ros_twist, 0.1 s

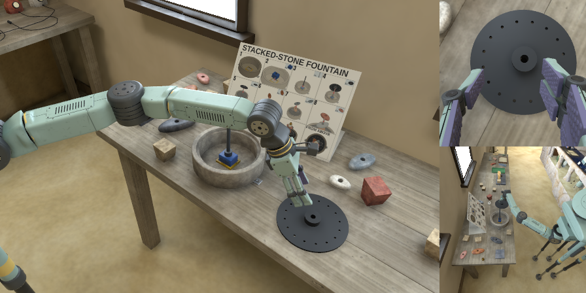R 722 -625 100, 22 -43 -87, -89 -45 0, 66. Base. Camera 123 -852 785, 57 49 -66, 65 -76 0

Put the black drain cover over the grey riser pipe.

twist: {linear: {x: -0.002, y: -0.079, z: -0.088}, angular: {x: -0.11, y: -0.06, z: 0.19}}
gripper: {position: 0.066}
cmd_vel: {linear: {x: 0.000, y: 0.000}, angular: {z: 0.00}}
